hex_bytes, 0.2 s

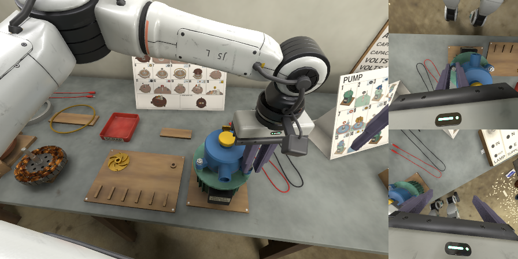R 351 253 147, 0 100 0, 70 0 -71, 128. L 139 376 219, 1 100 0, -100 1 -5, 18. Base. Head 15 48. Camera 560, 0 74 67, 100 0 0

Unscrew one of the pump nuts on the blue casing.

8008008008008008000008048197FF80480296CFFF800800800800800
